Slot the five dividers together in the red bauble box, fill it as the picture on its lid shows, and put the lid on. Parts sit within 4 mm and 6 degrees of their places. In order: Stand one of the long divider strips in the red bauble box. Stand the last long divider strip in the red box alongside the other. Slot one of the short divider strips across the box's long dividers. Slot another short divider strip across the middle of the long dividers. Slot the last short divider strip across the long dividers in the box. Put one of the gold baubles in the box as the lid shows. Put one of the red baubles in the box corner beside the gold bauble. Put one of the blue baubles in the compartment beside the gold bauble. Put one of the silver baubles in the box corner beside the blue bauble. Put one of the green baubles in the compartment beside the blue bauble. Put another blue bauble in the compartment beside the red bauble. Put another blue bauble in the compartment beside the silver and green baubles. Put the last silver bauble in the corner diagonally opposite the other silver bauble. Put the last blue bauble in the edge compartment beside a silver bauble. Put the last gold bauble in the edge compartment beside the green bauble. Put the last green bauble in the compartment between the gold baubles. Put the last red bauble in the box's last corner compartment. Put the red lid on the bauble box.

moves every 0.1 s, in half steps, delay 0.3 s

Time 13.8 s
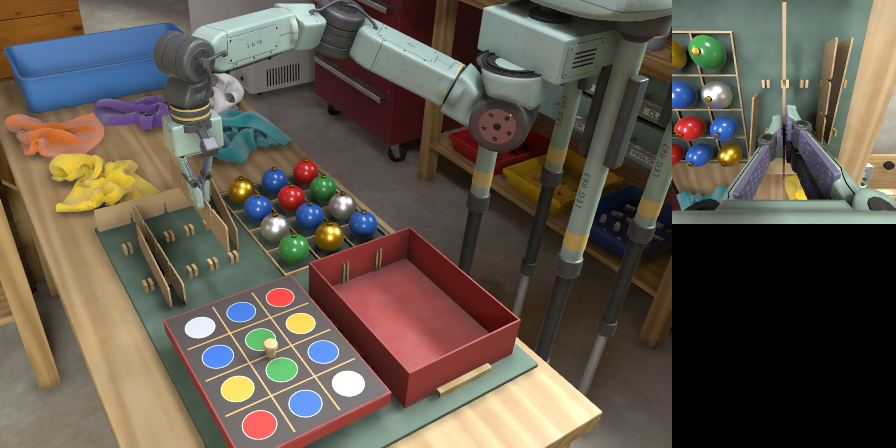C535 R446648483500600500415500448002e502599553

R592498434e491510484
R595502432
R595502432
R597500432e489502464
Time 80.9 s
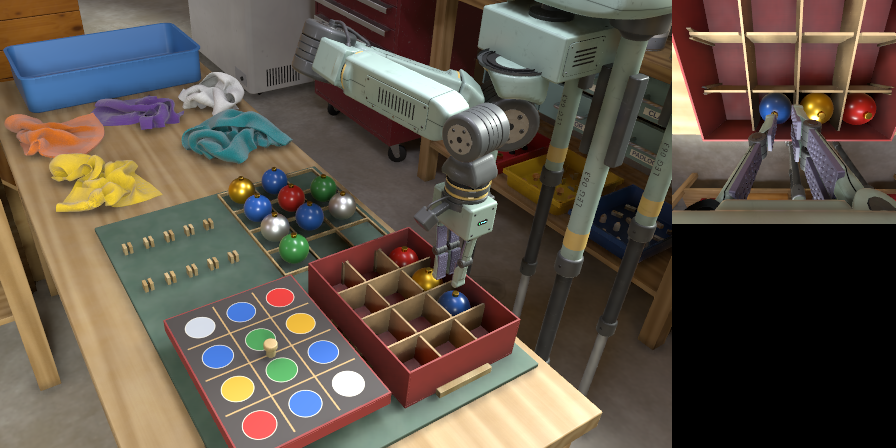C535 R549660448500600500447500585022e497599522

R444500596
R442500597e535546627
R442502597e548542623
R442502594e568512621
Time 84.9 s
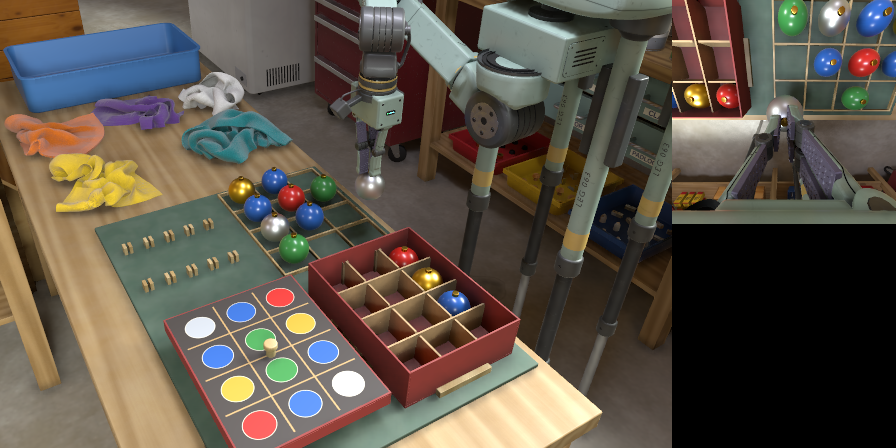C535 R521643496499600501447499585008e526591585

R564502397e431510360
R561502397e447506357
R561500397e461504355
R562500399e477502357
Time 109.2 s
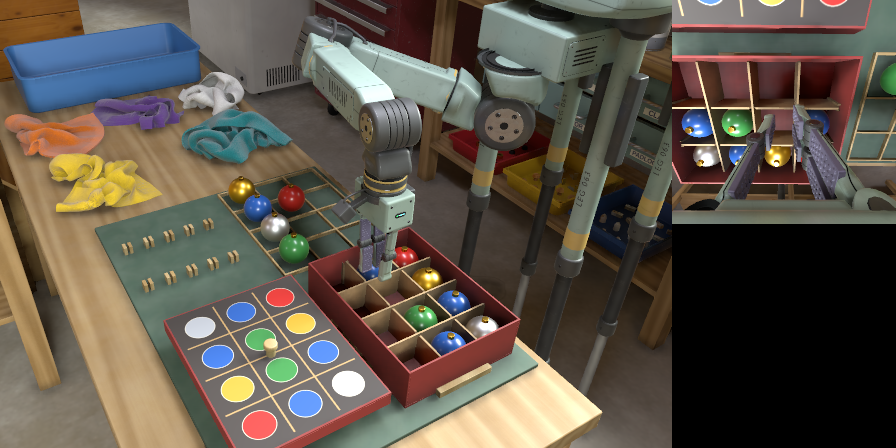C535 R519660450500600500447500585022e496604538

R420500588
R420500588
R418502589
R421508586
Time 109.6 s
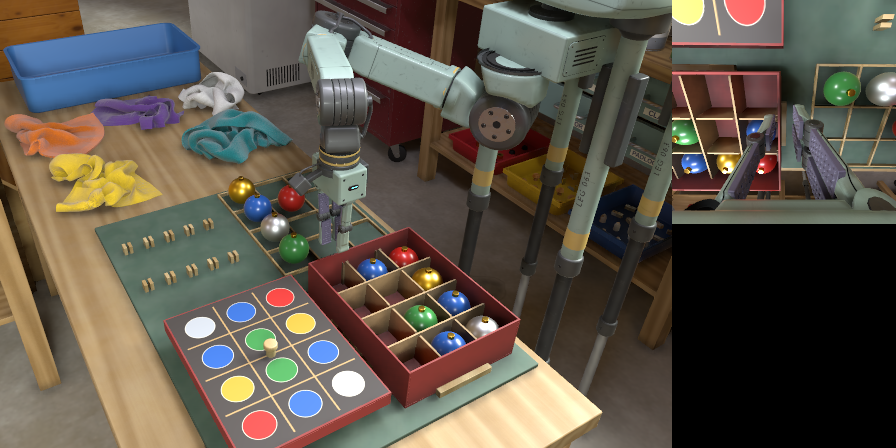C535 R502660469500600500447500585022e501608559

R422512583
R434514573
R452514554
R473510530
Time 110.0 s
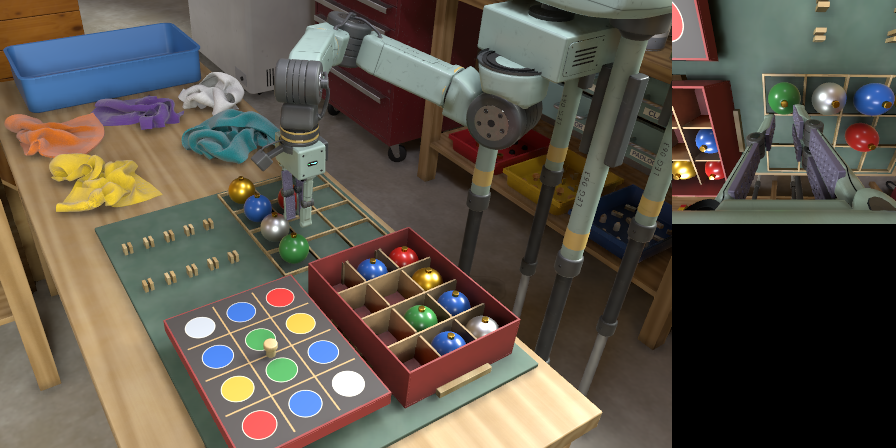C535 R486660487500600500447500585022e507612574

hold
hold
hold
R499512499
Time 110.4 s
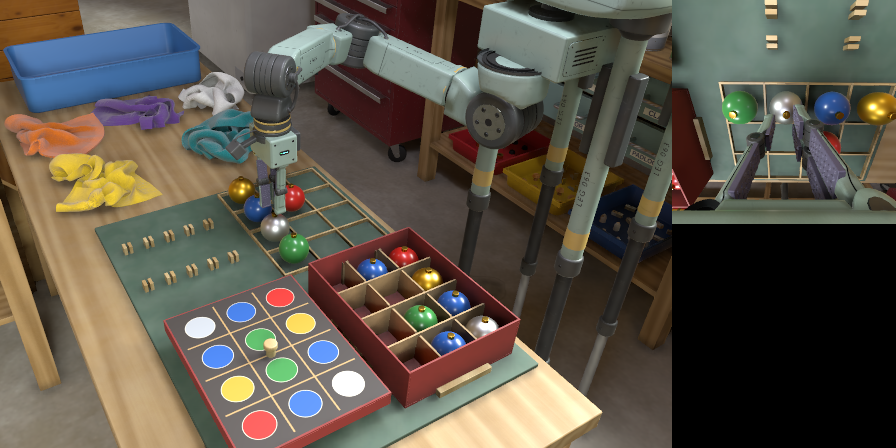C535 R475663499500600500447500585022e512615580

R499524499
R500526500
R500516500500500500486
R500508500
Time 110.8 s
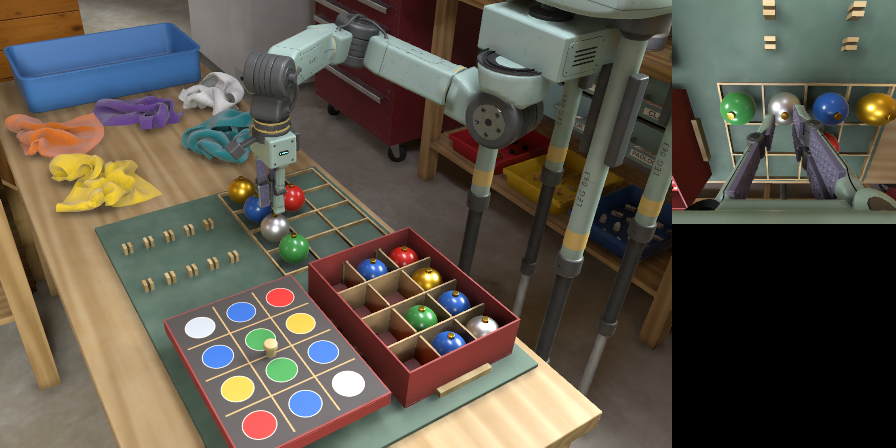C535 R475664499500600500447500585022e512615580

R500504500
hold
hold
hold
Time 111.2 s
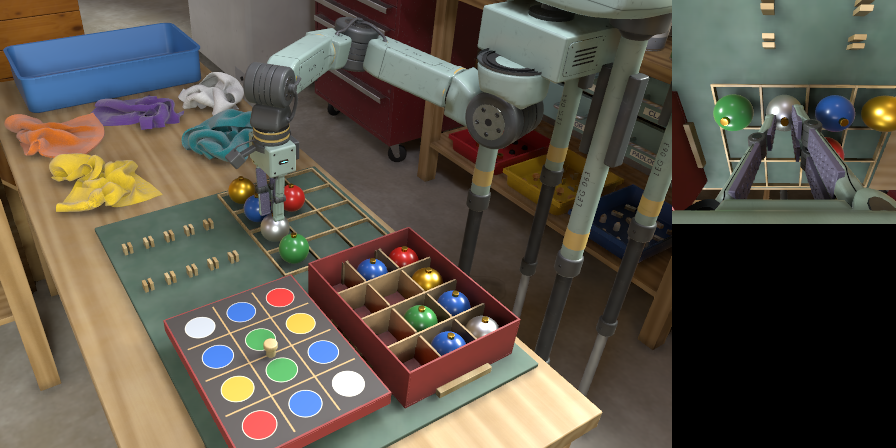C535 R475667498500600500447500585016e511617580

hold
R500474500
R500444497
R505414493e505444490
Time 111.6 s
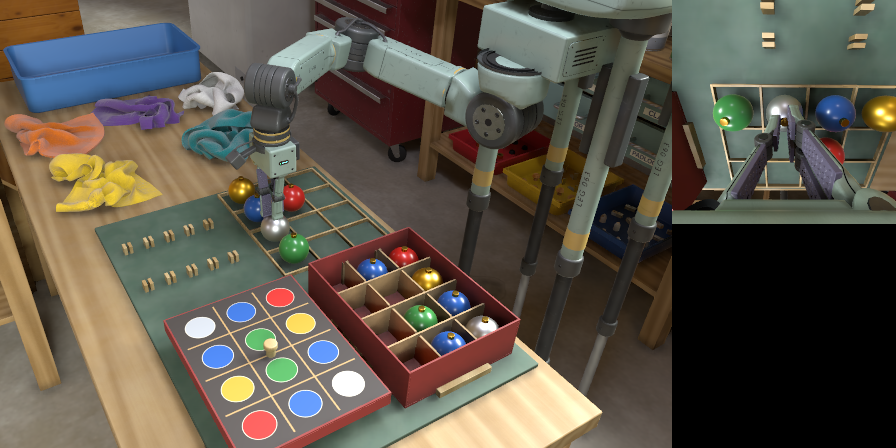C535 R475668499500600500447500585008e511617581

R512402484e508420482
R529414458e499428469
R546444432e486450454
R557474414
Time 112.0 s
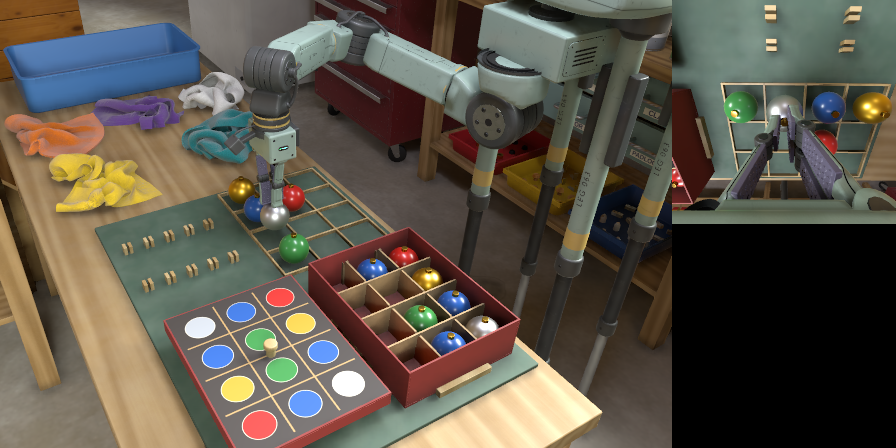C535 R475658498500600500447500585008e512611580

R563490406
R565500405e464492430
R565502407e464498427
R566502406e468494419
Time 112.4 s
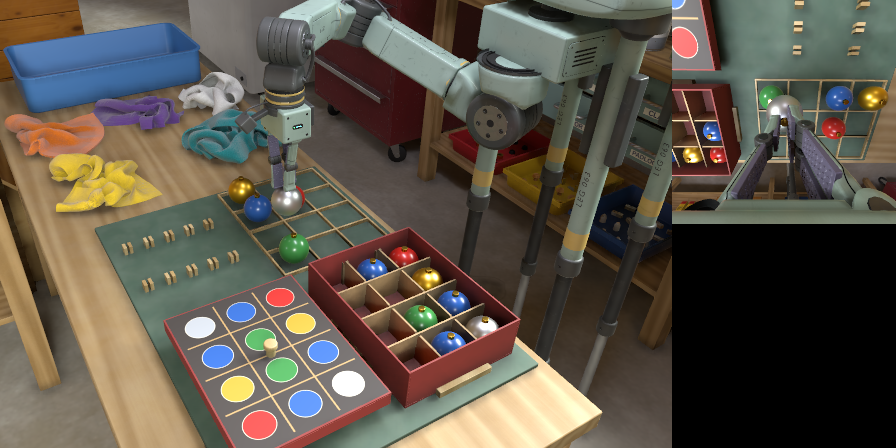C535 R483645486500600500447499585008e510599571

R563502409
R552520424
R539544441
R519570470
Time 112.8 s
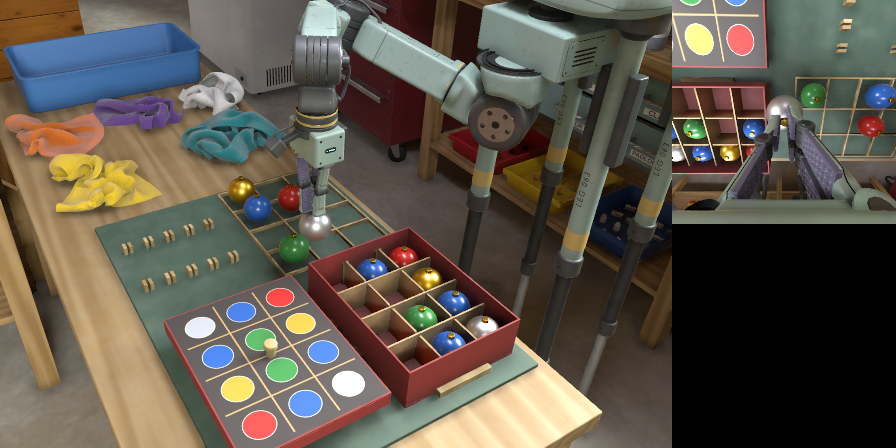C535 R497645467500600501447499585008e503597556

R506586489
R500582500
R500564503
R499536501
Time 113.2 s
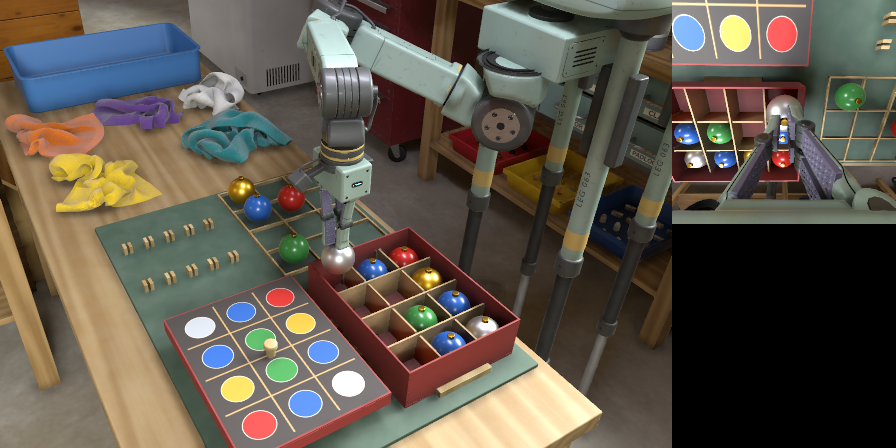C535 R505653454500600501447499585008e499597544

R499516501500500500508
hold
R500498500
hold
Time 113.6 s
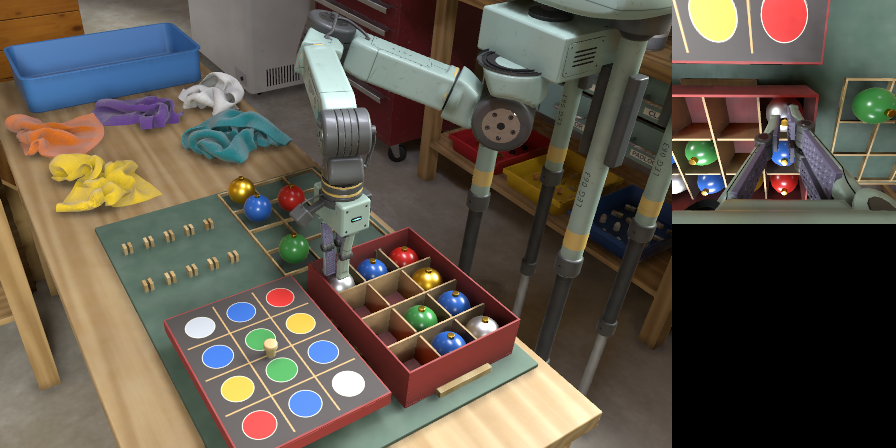C535 R505666454500600500447500585008e497603544

R500498500
hold
hold
hold
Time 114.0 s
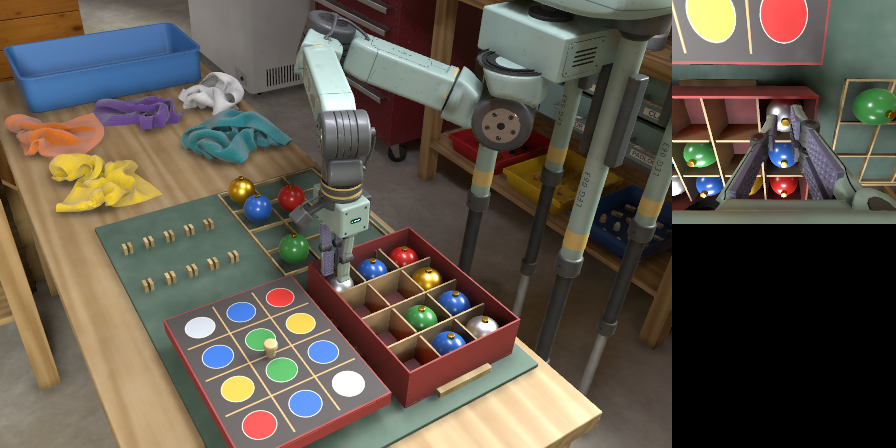C535 R505666454500600500447500585016e497603544

hold
R495474507
R488452519500500500506
R472448544
